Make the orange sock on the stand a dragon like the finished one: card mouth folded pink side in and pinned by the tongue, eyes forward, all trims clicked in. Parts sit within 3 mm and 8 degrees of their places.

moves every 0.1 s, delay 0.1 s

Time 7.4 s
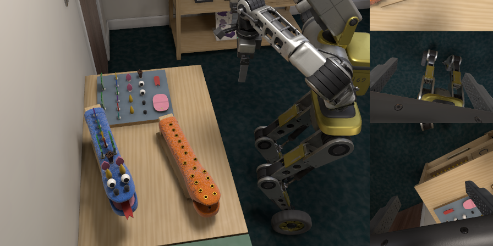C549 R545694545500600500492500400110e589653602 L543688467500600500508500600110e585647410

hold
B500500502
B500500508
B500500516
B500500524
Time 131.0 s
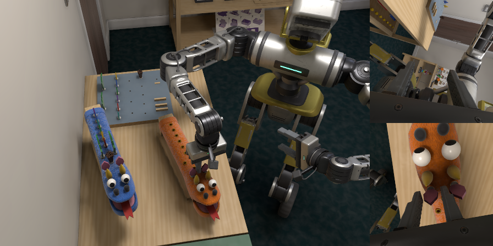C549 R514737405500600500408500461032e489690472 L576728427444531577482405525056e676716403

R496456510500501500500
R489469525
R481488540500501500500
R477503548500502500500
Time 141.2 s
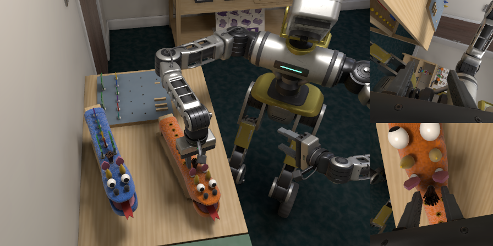C549 R506737409500600500408500462033e485690478 L576728427444531577482405525056e676716403

R483470520500501500500
R472488533500502500500
R467503538500502500500e479502540
R467512538500503500500
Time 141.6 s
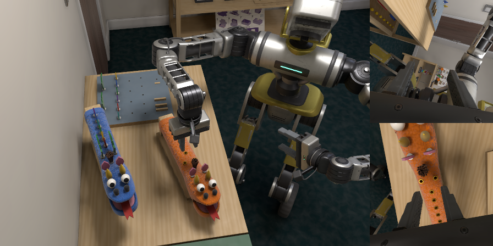C549 R499724418500600499407500463033e481686486 L576728427444530577483405525056e676716403

R467516539501503500500
R467517539501503500500
R467516539500503500500
R467516538500503500500
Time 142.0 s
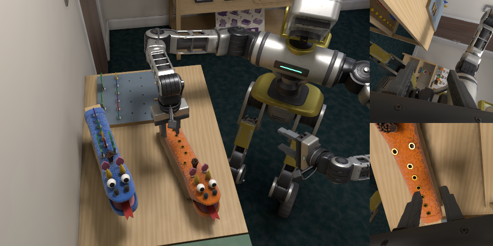C549 R485730435500600500405500467033e474690505 L576728427444530577483405525056e676716403

R467516538501503500500
R467515538501503500500
R467515539500503500500
R467516539500503500500
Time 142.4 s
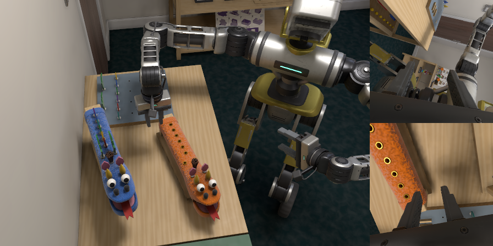C549 R471737452500600500404500472033e472695523 L576728427444530577483405525056e676716403

R467516538500504500500
R467515538500504500500
R467515538500503500500
R467516538501503500500
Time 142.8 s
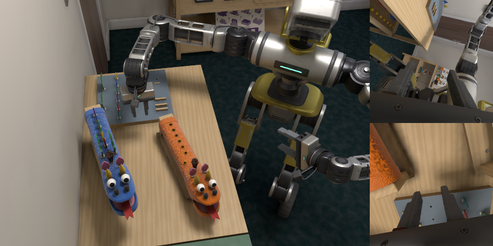C549 R456744470500600499403500477033e475698539 L576728427444531577483405525056e676716403

R467516538501503500500
R467515538500503501500
R468515538500502501500
R470514536500502500500
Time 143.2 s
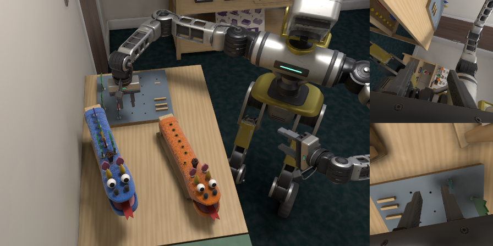C549 R442751487500600500402500481033e478699549 L576728427444531577483405525056e676716403

R475512529500502500500
R482509521
R491505511
R497501503
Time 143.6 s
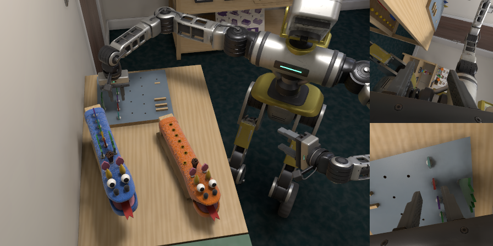C549 R431756500500600500401500484033e480699553 L576728427444531577482405525056e676716403

hold
hold
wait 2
R500500499
hold
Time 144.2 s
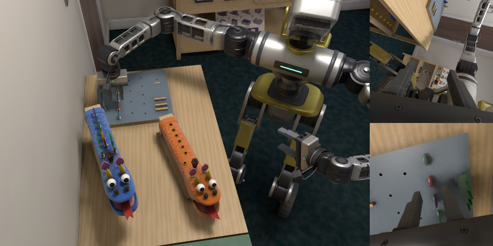C549 R430756501500600500401500484033e480699553 L576728427444531577482405525056e676716403

hold
hold
R500515500500501500485
R500531500
R500534501
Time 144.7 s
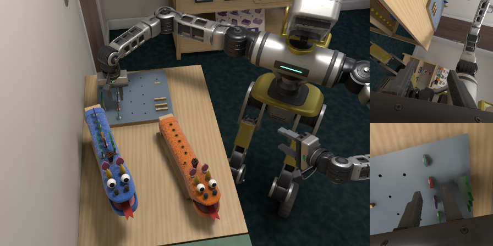C549 R430759501500600500401500484019e480699553 L576728427444531577483405525056e676716403

R500528500
R500516500
hold
hold
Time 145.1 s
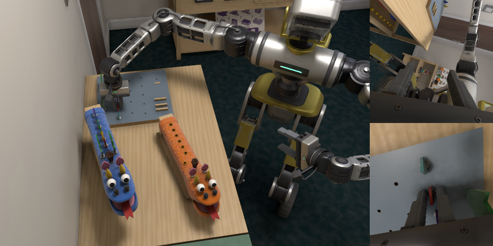C549 R430771501500600500401500484018e479700551 L576728427444531577482405525056e676716403

hold
R500500500500500500482
hold
hold
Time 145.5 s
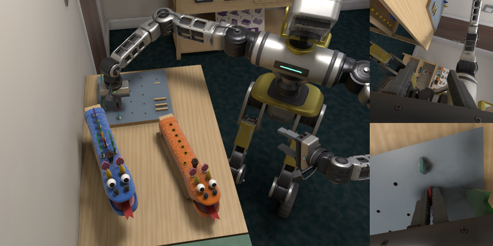C549 R430771501500600500401500484003e479700552 L576728427444531577482405525056e676716403

hold
R500498500
R500492500
R501483499
R506474493500499500500
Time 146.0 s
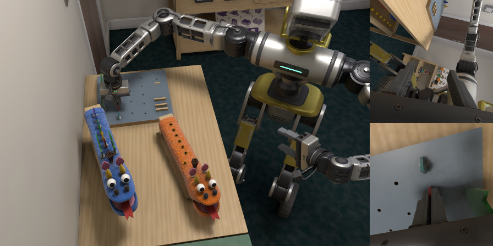C549 R430769501500600500401500484003e480700552 L576728427444531577482405525056e676716403

R513468485
R523471476501498499500
R531477468501497499500
R534481464500497500500
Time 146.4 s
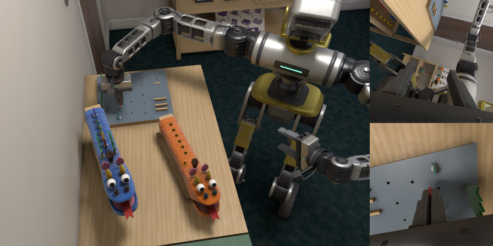C549 R436757495500600500402500483003e480699552 L576728427444531577483405525056e676716403

R535482464500497500500
R535483464500496499500
R535483463500496499500
R535484463500496500500
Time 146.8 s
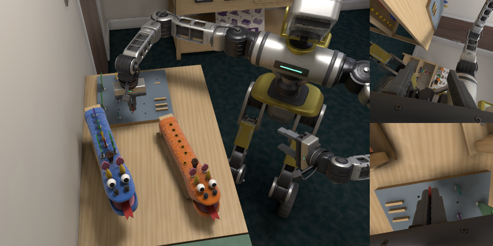C549 R451749479500600501403500477003e477699545 L576728427444531577483405525056e676716403

R535485463500496500500
R536487463500496499500e493495468 Le500500500
R536490462500496499500
R536492462499496500500
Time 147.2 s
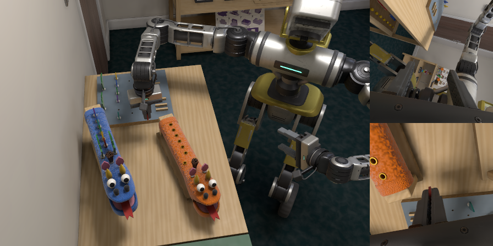C549 R466742462500600501404501472003e473698532 L576728427444531577482405525056e676716403

R537494462499496500500
R537495462500496500500
R536495462500497500500
R535495463500497500500
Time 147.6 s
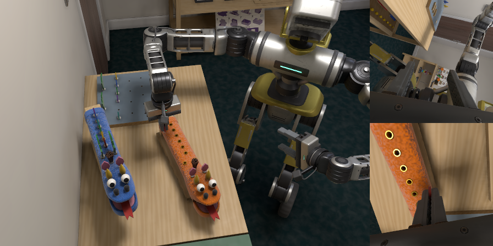C549 R482739445500600501406500466003e472697515 L576728427444531577482405525056e676716403

R534495465500497499500
R528495471499498499500
R520496479499499500500e508495476
R511498489e505494487
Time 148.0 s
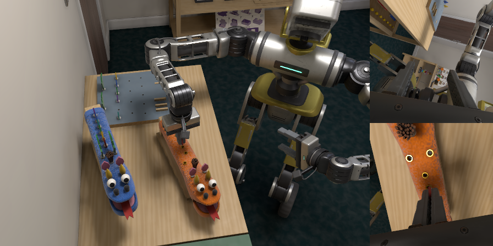C549 R496737430501600501407501462003e475696497 L576728427444531577482405525056e676716403

hold
hold
R499500500
R500502500
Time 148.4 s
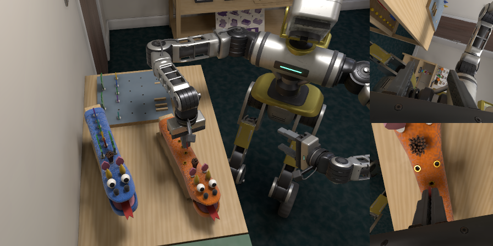C549 R499736427500600500408501462003e476694494 L576728427444531577482405525056e676716403

R499510500500499500500
R499518501499499500500
R499519501
R499516500
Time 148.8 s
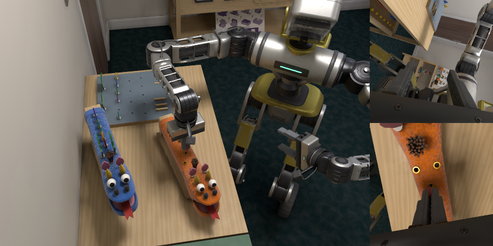C549 R499740427500600500408500461003e476696494 L576728427444531577483405525056e676716403

R500517499
R500519500
R499515500
R499514500
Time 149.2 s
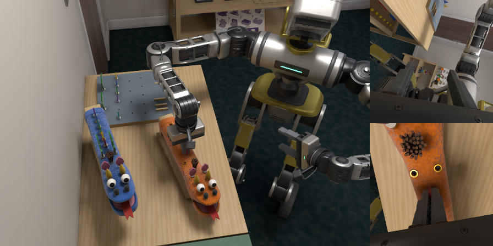C549 R499745427500600499408500461003e476698495 L576727428444531577483405525056e676716403

R499507500
R499500501
R499498501
hold
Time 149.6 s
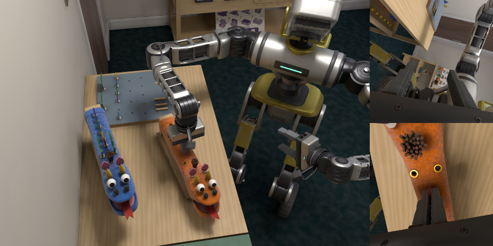C549 R499745427500600499408500461003e476698495 L576728427444531577482405525056e676717403

hold
hold
R499500500500500500515
R499501500
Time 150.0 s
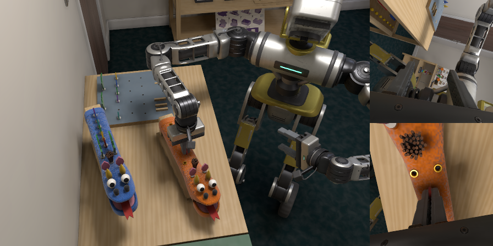C549 R499745427500600499408500461003e476698495 L576728427444530577483405525056e676716403

hold
R500497500
R500486500
R500473500
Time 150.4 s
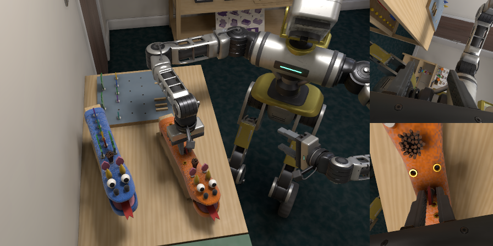C549 R499744427500600499408500461018e476698495 L576728427444531577483405525056e676716403

R499462503
R495457508
R485468522501501500500
R477485535501502500500
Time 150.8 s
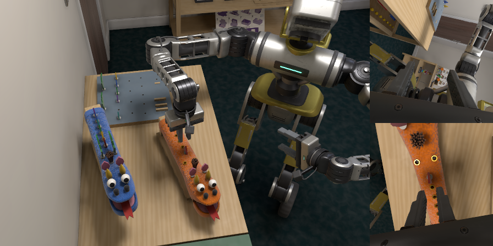C549 R497728429500600499408500461018e476693495 L576728427444530577483405525056e676716403

R472500542500502500500
R471509543500502500500
R472513543500502500500
R472513543501502500500
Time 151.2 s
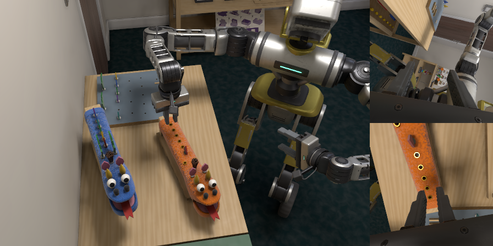C549 R485729448500600499407500464018e472694513 L576728427444530577483405525056e676716403

R471512543501503500500
R471512543500503500500
R472512543500502500500
R472513543501502500500
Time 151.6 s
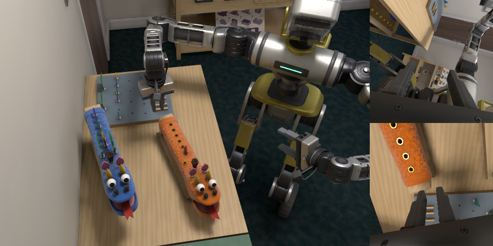C549 R473734467500600499405500468018e474697535 L576728427444530577483405525056e676716403

R472513543501503500500
R471512543500503500500
R471512543500503500500
R472513542500503500500
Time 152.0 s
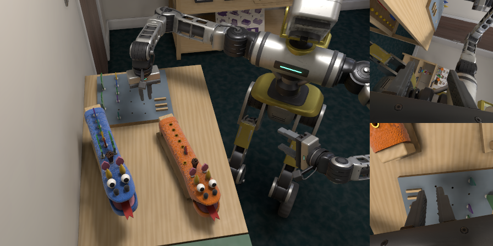C549 R461739486500600499404500472018e480698553 L576728427444530577483405525056e676716403

R472513542500503500500e516503526 Le499500500
R471512543500503500500e515504522
R471512543500503501500e514501518
R472513543501502501500e512500516
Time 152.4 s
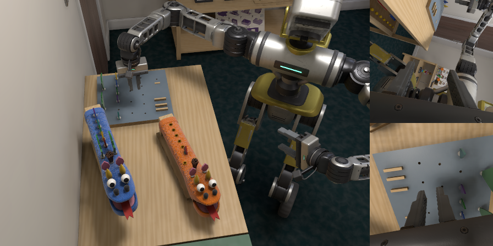C549 R448745506501600499403500476018e487699564 L576728427444531577483405525056e676716403

R472512542501502500500e510500512
R471512543500503500500e507500509
R471512543e505500507
R472512542500502501500e501500503
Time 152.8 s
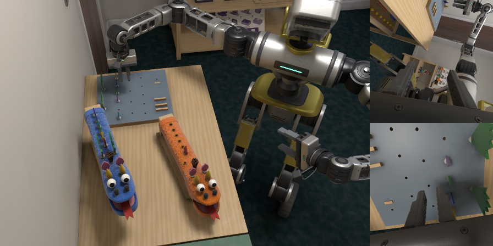C549 R436751525500600499402500480018e492699570 L576728427444531577483405525056e676716403

R472512541501502501500e500500500
R474512540501502500500e497500497
R478509532e495501495
R484507523500501500500e496501495
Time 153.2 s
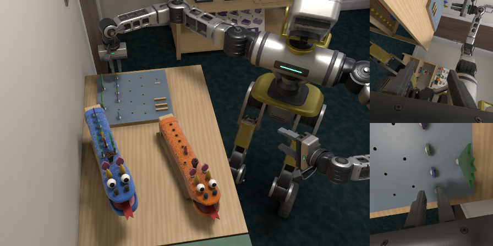C549 R425756543501600500402501482018e492699570 L576728427444531577482405525056e676717403

R491503512e498500497
Re500500500
R500500500
hold
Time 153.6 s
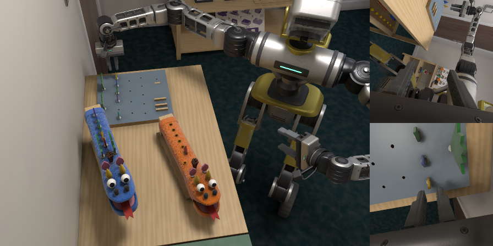C549 R422757548500600500401500483018e491699568 L576728427444531577483405525056e676717403

R500503500
R502515500500501501500
R504527501
R503530502
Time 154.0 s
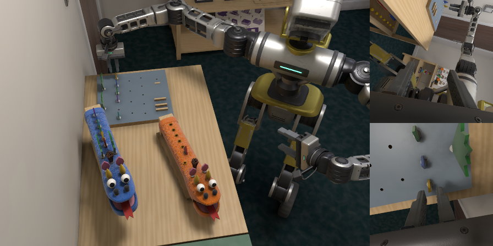C549 R422762548500600500401500484018e491700569 L576728427444531577483405525056e676717403

R501526501
R500515500
R500505500
hold
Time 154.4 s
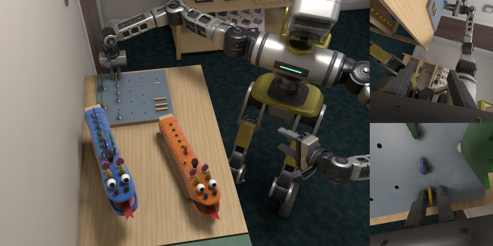C549 R423771548500600500401500484018e491700568 L576728427444531577482405525056e676717403

hold
R500500500500500500482
hold
hold
hold
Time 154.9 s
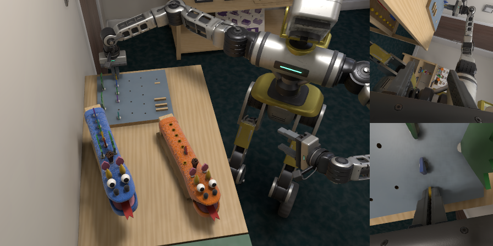C549 R423771548500600500401500484003e491700568 L576728427444531577483405525056e676717403

R500495500
R500488500
R504478496e504502504
R510469490
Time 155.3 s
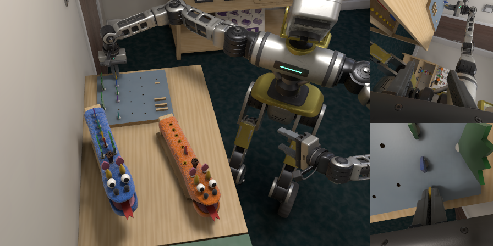C549 R423767548500600500401500484003e491700569 L576728427444531577482405525056e676717403

R518467483500499500500
R528471475501498499500
R534475469500498499500
R536477466500497500500e508500508
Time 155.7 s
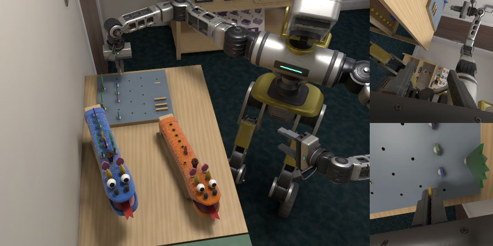C549 R432753539499600501402500482003e495699573 L576728427444531577482405525056e676716403

R536478465e504502504
R535480463499498499500e499502500
R534483461499497499500
R532487458500497499500
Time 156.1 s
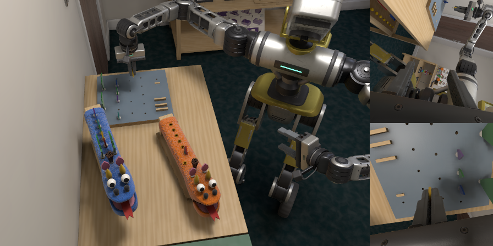C549 R447744523499600500402499478003e497699575 L576728427444531577483405525056e676716403

R530491456500497499500
R528495454500497499500
R526497453500497499500
R526498452500497499500
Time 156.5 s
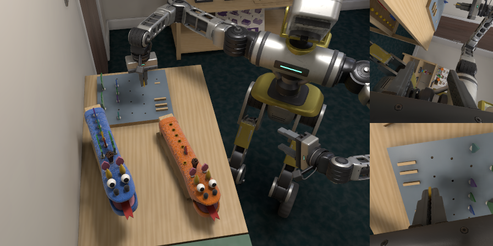C549 R460740503500600501403500474003e491698569 L576728427444531577482405525056e676716403

R525498452499497500500
R525498452499497500500
R526498453500497500500
R526497453500497500500
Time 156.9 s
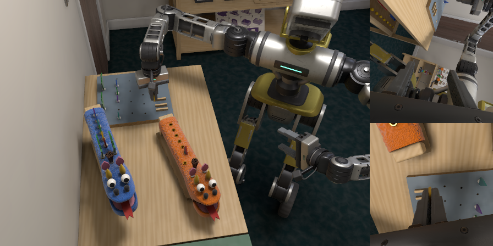C549 R471739482500600500405500469003e481698554 L576728427444531577482405525056e676716403

R525497452499497500500
R525498452499497499500e488498451 Le500501500
R525498453
R525497453500498500500
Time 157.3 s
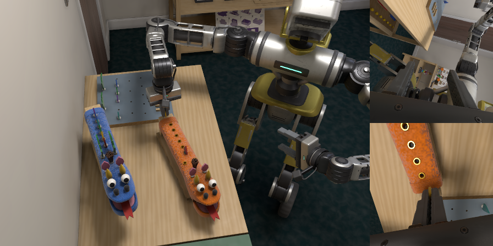C549 R482739461500600500406501465003e473698534 L576728427444531577482405525056e676716403

R525498453500497500500
R525498454
R522498460499498500500
R517498468
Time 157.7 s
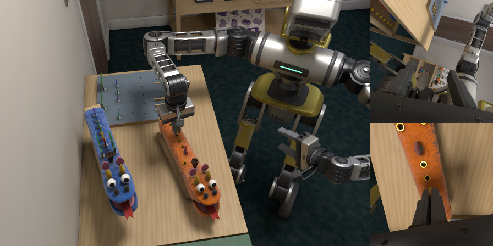C549 R493737440501600501407501463003e472697510 L576728427444531577482405525056e676717403

R511499480
R505500492
hold
hold
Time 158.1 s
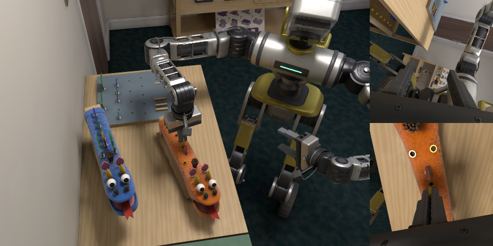C549 R497737433500600500408500462003e474697500 L576728427444531577483405525056e676717403

R500500500
R500501500
R499509500500499500500
R499517500
R499518500500499500500
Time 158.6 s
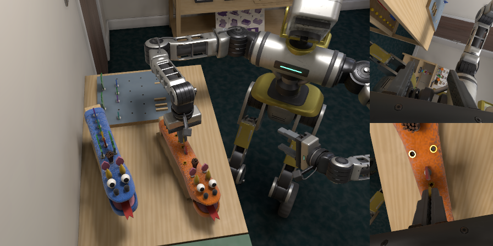C549 R496739433500600500408500461003e474697500 L576728427444531577483405525056e676717403

R500515500
R500516500
R499518500
R499515500
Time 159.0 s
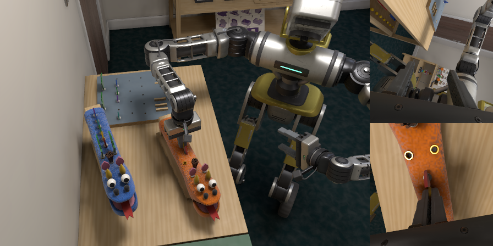C549 R496745433500600500408500460003e474700501 L576728428444531577483405525056e676717403

R499513500
R499506500
R499499500
R499498500
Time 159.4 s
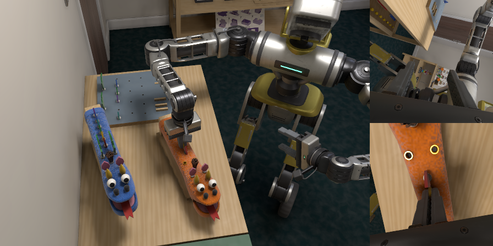C549 R496745433500600499408500460003e474700501 L576728428444531577483405525056e676717403

hold
R499497500
hold
R499498500500500500515
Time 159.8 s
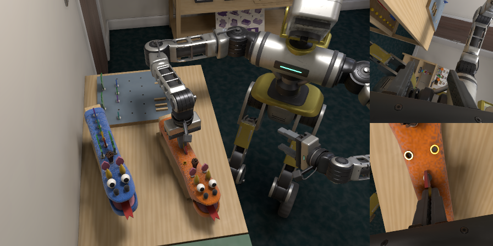C549 R497745433500600500408500460003e474700501 L576728427444531577482405525056e676717403

R499499500
R499501500
R500501500501500500500
R501497500
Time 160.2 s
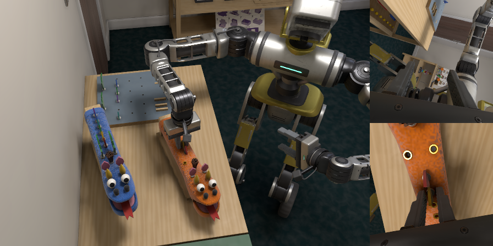C549 R496746433500600499408500460018e474700502 L576728427444531577483405525056e676717403

R500486500
R499475500
R498464502e501484498
R496459506e500482503
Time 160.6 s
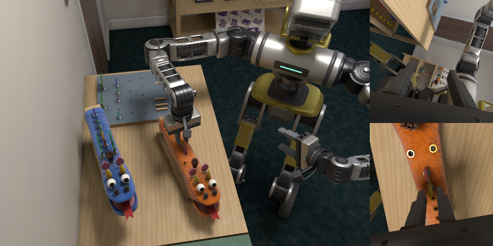C549 R496738433500600500408500460018e474698501 L576728427444531577482405525056e676717403

R486468519500501500500e497487516
R475485532500502500500
R470500538500503500500
R469510539500503500500
